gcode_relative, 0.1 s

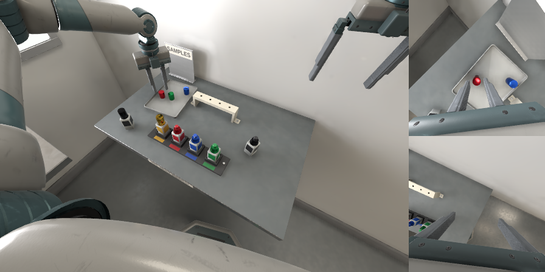R 583 -242 269, 0 0 -100, 0 -100 0, 128. L 670 363 57, 0 0 -100, 63 -77 0, 41. Base. Camera 127 18 536, 56 14 -81, 25 -97 0

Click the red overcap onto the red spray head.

T2 G91 G1 X0.2 Y-0.1 Z-2.0
